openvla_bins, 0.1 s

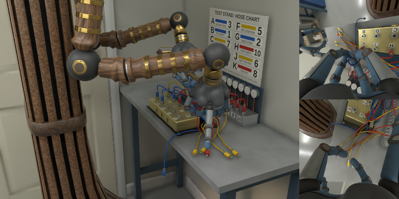R 206 60 1154, 1 68 73, 100 5 -6, 18, tips 0 -19 163, 146 0 158, 0 19 163, -146 0 158. L 166 -68 1314, 14 98 -17, -84 21 50, 8, tips 0 14 177, 13 0 178, 0 -14 178, -15 0 178. Camera 1485, -3 -93 -38

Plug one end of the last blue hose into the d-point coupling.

123 140 126 117 134 132 24 128 128 128 128 128 128 128 128 128 128 128 128 120 128 134 141 123 130 0 128 128 128 128 128 128 128 128 128 128 128 128
